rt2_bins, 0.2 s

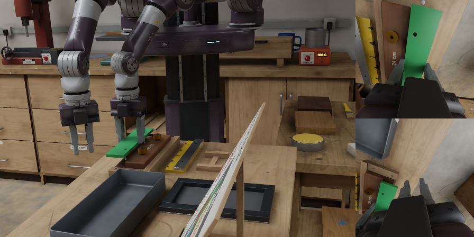R 565 -307 90, 0 0 -100, 33 -94 0, 27. L 418 -199 64, -1 0 -100, -27 -96 0, 53. Base. Camera 1640 -26 478, -96 -3 -28, -1 100 -5

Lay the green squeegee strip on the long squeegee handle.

0 128 128 128 128 128 128 182 128 128 126 128 128 128 135 128 128 128
